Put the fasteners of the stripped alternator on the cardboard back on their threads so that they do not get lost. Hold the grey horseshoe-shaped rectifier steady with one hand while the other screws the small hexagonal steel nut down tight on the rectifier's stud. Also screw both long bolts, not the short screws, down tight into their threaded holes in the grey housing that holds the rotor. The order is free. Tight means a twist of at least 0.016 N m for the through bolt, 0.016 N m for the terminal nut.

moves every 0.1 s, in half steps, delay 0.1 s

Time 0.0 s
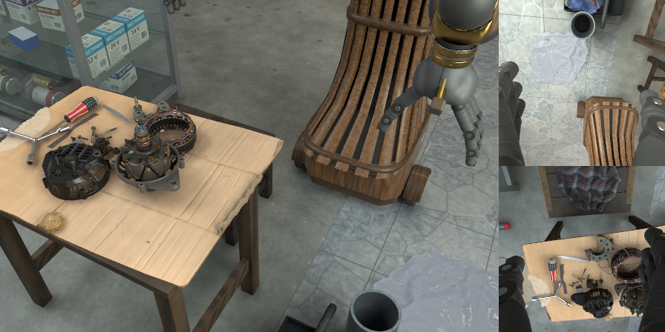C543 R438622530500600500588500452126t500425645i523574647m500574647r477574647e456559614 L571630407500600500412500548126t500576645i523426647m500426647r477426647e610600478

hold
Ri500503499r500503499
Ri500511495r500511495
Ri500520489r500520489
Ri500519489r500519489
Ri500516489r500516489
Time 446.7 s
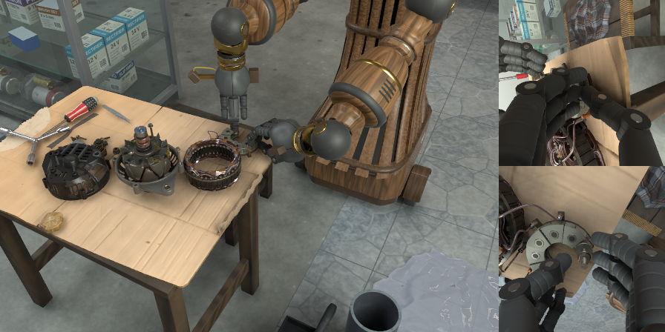C543 R487673478500600500486500599022t500479645i523519647m500519647r477519646e528624553 L503679463445554564534584458000t500507644i523496646m500493648r477492647e585602478

R502498501500402500500
R500498500500402500500
R499498502500402500500
R499498502500402500500
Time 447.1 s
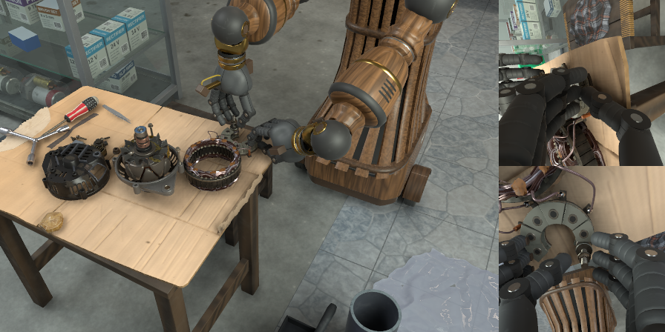C543 R487673478500600500422500563022t500479645i523519647m500519647r477519646e528624553 L503679463445554564534584458000t500507644i523496646m500493648r477492647e585602478

R499498502500402500500
R499498502500400500500
R499500502500400500500
R499500502500402500500
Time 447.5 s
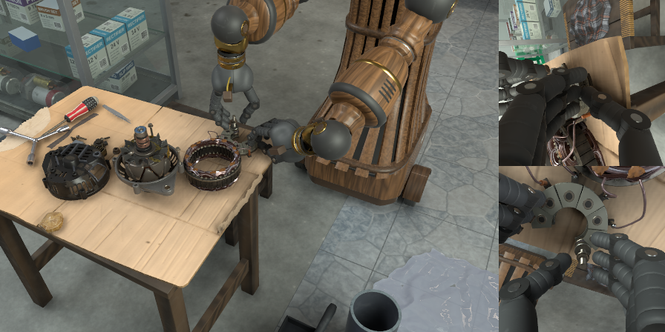C543 R487672478500600500400500491022t500479645i523519647m500519647r477519646e528624553 L503679463445554564534584458000t500507644i523496646m500493648r477492647e585602478

R499500502500402500500
R499500502500402500500
R499500502500402500500
R499498502500402500500
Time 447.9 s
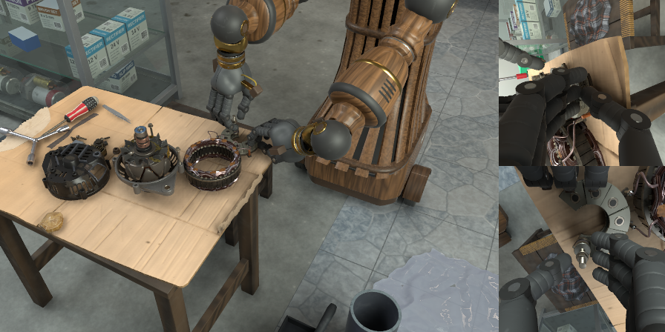C543 R487673478500600500434500425022t500479645i523519647m500519647r477519646e528624553 L503679463445554564534584458000t500507644i523496646m500493648r477492647e585602478

R499498502500402500500
R498500499500402500500
R498500499500402500500
R498500499500402500500
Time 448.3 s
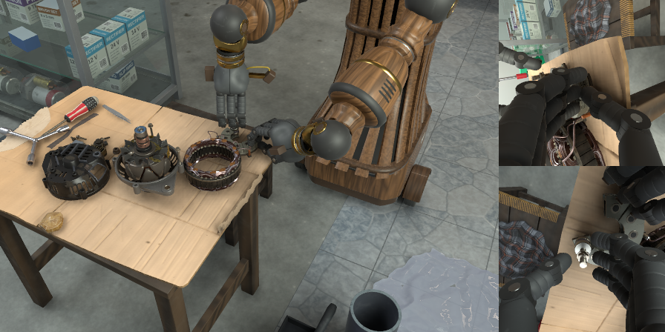C543 R486672479500600500503500400022t500479645i523519647m500519647r477519646e527624553 L503679463445554564534584458000t500507644i523496646m500493648r477492647e585602478

R498500499500402500500
R498500499500402500500
R498498499500402500500
R500498500500402500500
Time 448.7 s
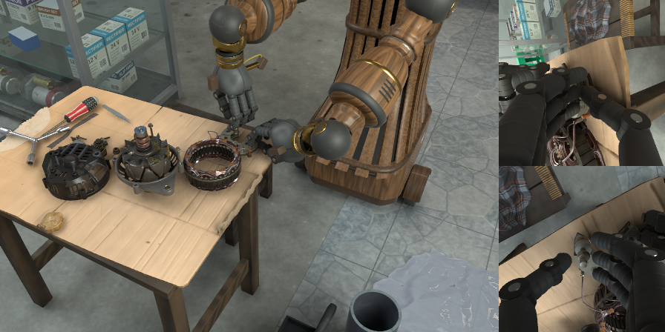C543 R486673478500600500571500429022t500479645i523519647m500519647r477519646e527624553 L503679463445554564534584458000t500507644i523496646m500493648r477492647e585602478

R501500498499402502500
R501500498499400502500
R501500498502404501500
R498500499502436501500
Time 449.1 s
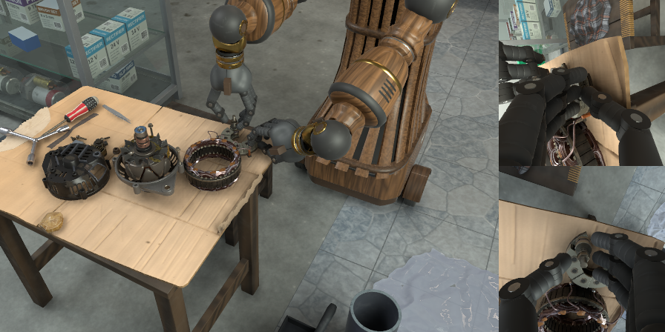C543 R486672478500600499600500498022t500479645i523519647m500519647r477519646e527624553 L503679463445554564534584458000t500507644i523496646m500493648r477492647e585602478

R498500499500476500500
hold
R500498500500500500500
hold
Rt500502500i500497500m500497500r500498500
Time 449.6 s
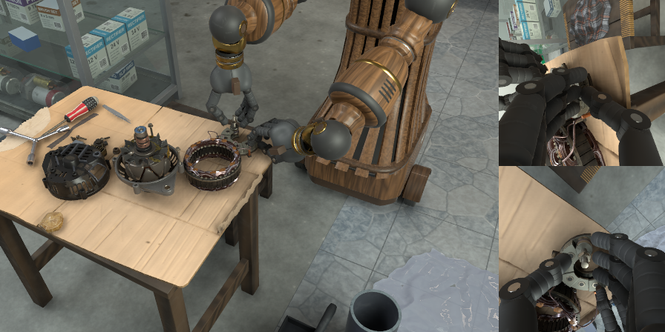C543 R486672478500600500596500527022t500479645i523519647m500519647r477519646e527624553 L503679463445554564534584458000t500507644i523496646m500493648r477492647e585602478

Rt500504500i500495500m500494500r500496500
Rt500504500i500495500r500496500
Rt500504500i500495500m500494500r500495500
Rt500504500i500495500m500499499r500495500
Rt500504500i500495500m500500499r500495500 Lm500503498
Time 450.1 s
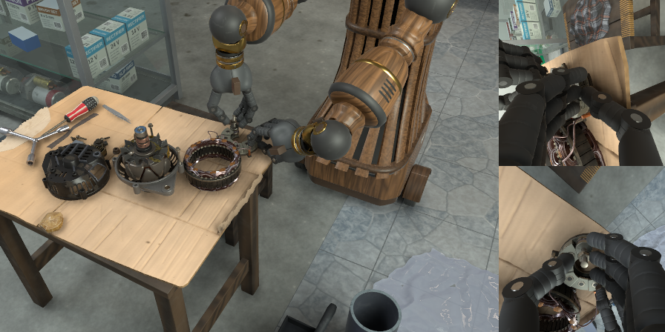C543 R486672478500600500596500526014t500483645i523514647m500515647r477515646e527624553 L503679463445554564534584458000t500507644i523496646m500493648r477492647e585602478

Rt500504500i500495500r500495500 Lr500504499
Rt500504500i500495500r500495500
R500500500t500504500i500495500r500495500
Rt500500501i500499500r500498500
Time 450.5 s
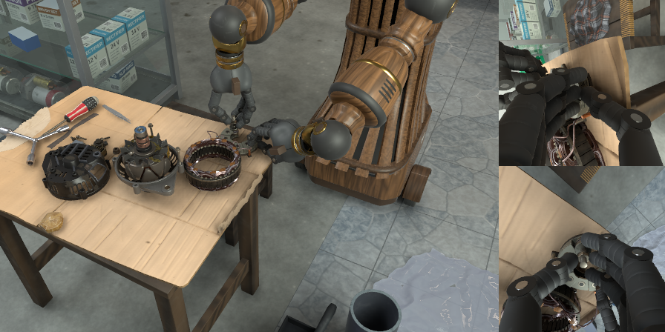C543 R486672478500600500596500526011t500487645i523508647m500516647r477509647e527624553 L503679463445554564534584458000t500507644i523496646m500493647r477492647e585602478

Rt500503499i500499499m500498499r500500499
Rt500506497i500498498m500496499r500499499
R500500500500502500500t500508496i500497498m500495498r500498498
R502500501500534500500r500498499
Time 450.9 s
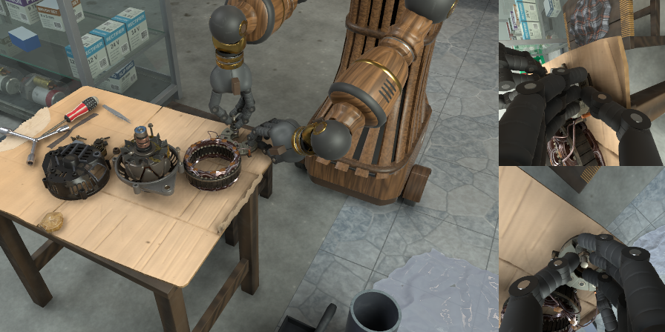C543 R486672478500600500597500526009t500489645i523505645m500516647r477506646e527624553 L503679463445554564534584458000t500507644i523496646m500493647r477492647e586602478

R501500503500574500500i500498499m500494498r500498499
R501500503500594500500
R500500500500598500500i500499500r500499500
R500500500500598500500m500493498
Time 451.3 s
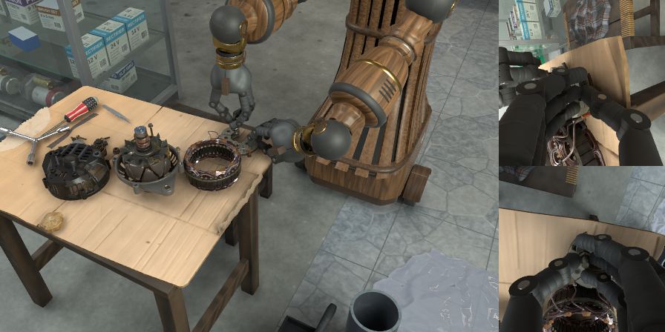C543 R486673478500600500596500471008t500490644i523503644m500516646r477504645e527624553 L503679463445554564534584458000t500507644i523496646m500493647r477492647e586602478

R502498501498598499500
R502500501498598499500
R501500498500598500500
R501500498500598500500
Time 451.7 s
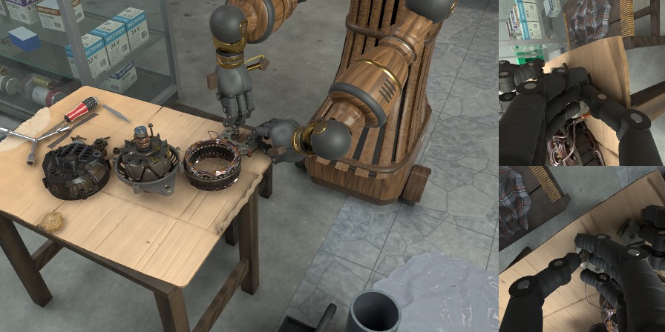C543 R486673479500600500550500413008t500490644i523502645m500515646r477504645e527624554 L503679463445554564534584458000t500507644i523496646m500493647r477493647e586602478

R503500499500600500500
R503500499500600500500
R501500498500598500500
R501500498500598500500
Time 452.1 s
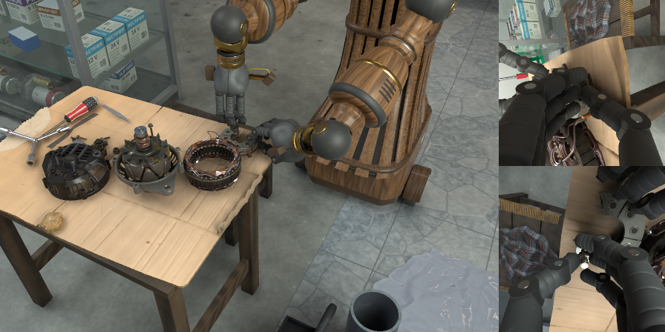C543 R487673479500600500476500403008t500489644i523502645m500515646r477504645e528624553 L503679463445554564534584458000t500507644i523496646m500493647r477493647e586602478

R501500498500598500500
R501500498500598500500
R501500498500598500500t500506498
R499500497500598500500
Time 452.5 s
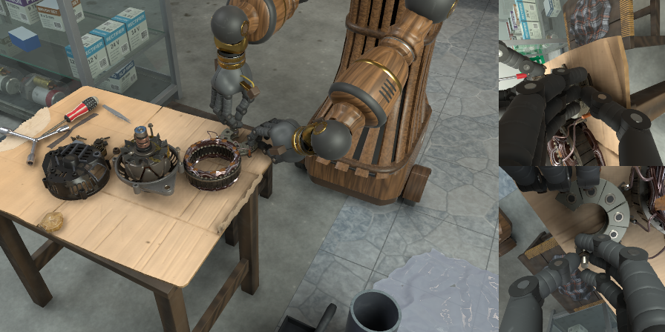C543 R487673478500600500416500446008t500489644i523502645m500515646r477504645e528624553 L503679463445554564534584458000t500507644i523496646m500493647r477493647e586602478

R499500497500598500500
R498500499499598502500
R498500499499598502500
R500500500500598500500
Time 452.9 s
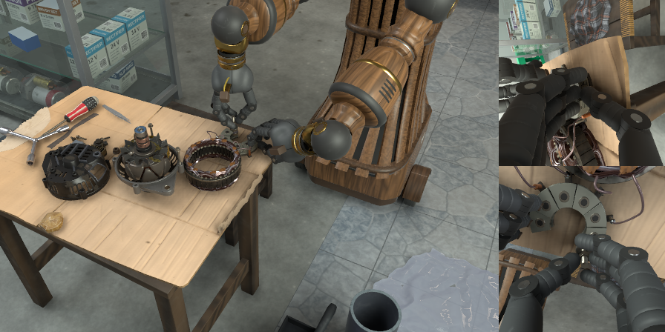C543 R487673478500600500402500519008t500489644i523502645m500515646r477504645e528624553 L503679463445554564534584458000t500507644i523496646m500493647r477492647e586602478

R500500500500600500500
R498500499500600500500
R498500499500598500500
R497500501500598500500
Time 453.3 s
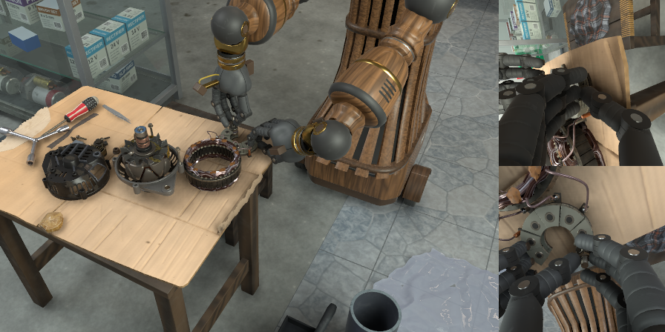C543 R487673478500600500442500581008t500489644i523502645m500515647r477504645e528624552 L503679463445554564534584458000t500507644i523496646m500493647r477492647e586602478

R497500501500598500500
R499500502500598500500
R499500502500586500500
R499500502500548500500
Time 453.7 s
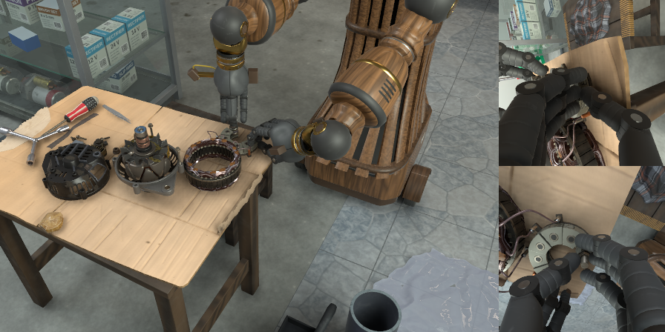C543 R486673478500600500512500599008t500489644i523502645m500515647r477504645e527624552 L503679463445554564534584458000t500507644i523496646m500493647r477492648e585602478

R500500500500514500500
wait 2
Rt500504499m500496499
Rt500501500m500499500
Rt500499500i500501500m500501500r500501500
Rt500498500i500503500m500502500r500503500
Rt500496499i500504500m500504499r500504500
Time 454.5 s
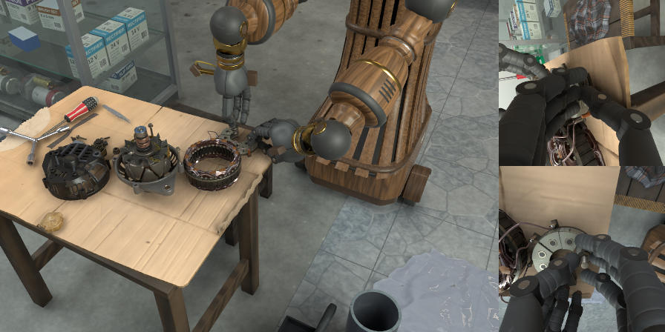C543 R486673478500600500525500597010t500489645i523502645m500516647r477504645e527624552 L503679463445554564534584458000t500507644i523496646m500493647r477492648e585602478

Rt500494500i500508501m500505500r500508501
Rt500492500i500513501m500505500r500511501
Ri500512501m500501500r500510501
Ri500508501m500498500r500507501
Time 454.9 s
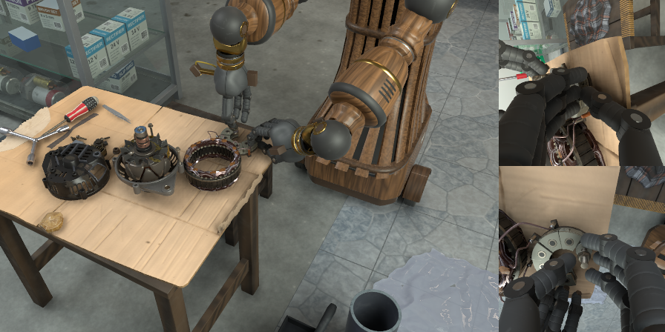C543 R486673478500600500525500597020t500483645i523510645m500521647r477512645e527624552 L503679463445554564534584458000t500507644i523496646m500493647r477492648e585602478

Ri500504501
R500498500500488500500
R500500500500450500500
R502500501500416500500
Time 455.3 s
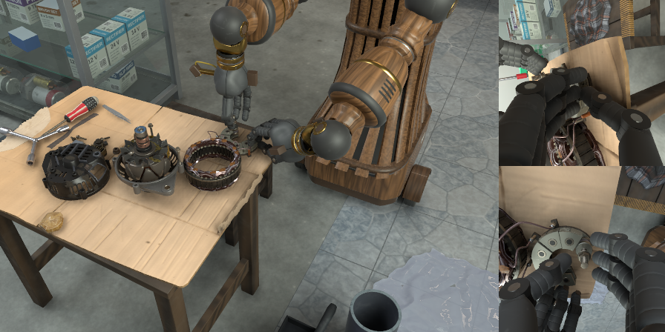C543 R486673478500600500522500598022t500479645i523518646m500519647r477518646e527624552 L503679463445554564534584458000t500507644i523496646m500493647r477492648e585602478

R502500501500404500500
R502498501500402500500r500501500
R502500501500402500500
R502500501500402500500
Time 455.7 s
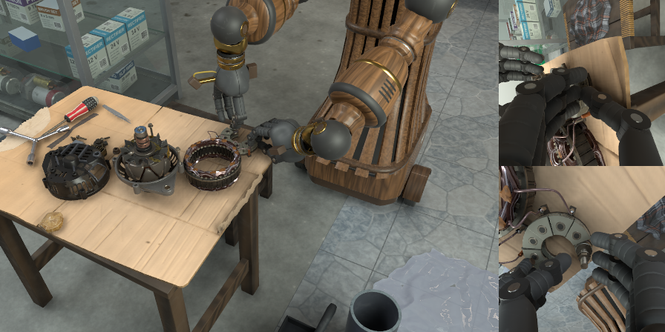C543 R487673478500600500454500589022t500479645i523518646m500519646r477518646e528624553 L503679463445554564534584458000t500507644i523496646m500493647r477492648e585602478

R502500501500402500500
R500500500500402500500
R500500500500400500500
R499498502500400500500
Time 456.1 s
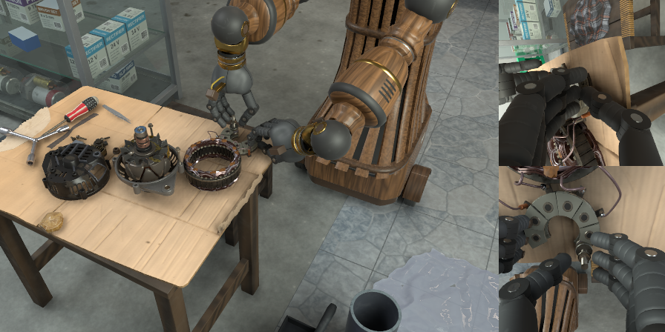C543 R487673478500600500406500533022t500479645i523518646m500519646r477519646e528624553 L503679463445554564534584458000t500507644i523496646m500493647r477492648e585602478

R501498503500402500500
R501500503500402500500
R499500502500402500500
R497500501500402500500
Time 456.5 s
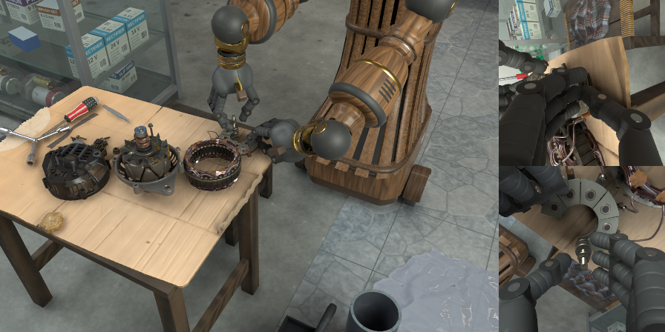C543 R487673478500600500409500458022t500479645i523518646m500519646r477519646e528624553 L503679463445554564534584458000t500507644i523496646m500493647r477492648e585602478

R499500502500402500500
R500500500500402500500
R500500500500402500500
R497500501500402500500
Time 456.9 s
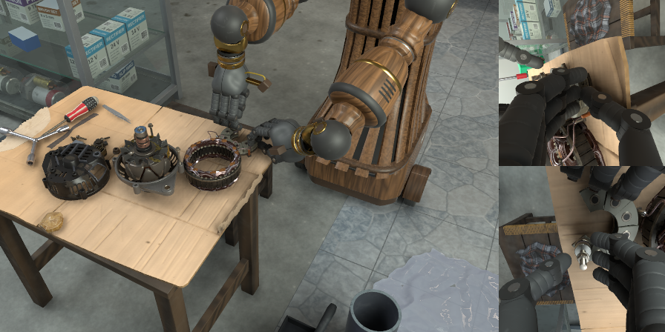C543 R487673479500600500462500407022t500479645i523518646m500519646r477519646e528624553 L503679463445554564534584458000t500507644i523496646m500493647r477492648e585602478

R497500501500402500500
R498498499500402500500
R498498499502402501500
R498500499502402501500
